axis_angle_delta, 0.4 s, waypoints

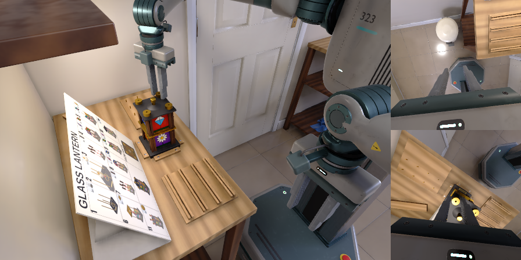R 525 -412 193, 0 0 -100, -48 88 0, 32. L 407 140 179, 0 0 -100, 6 -100 0, 46. Base. Camera 719 265 630, -33 -67 -66, -90 45 -1

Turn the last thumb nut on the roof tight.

right position: 0.0 -0.1 0.0; rotation: 0.01 0.00 1.00 2.4
left position: 0.0 0.0 0.0
base: 0.0 0.0 0.0
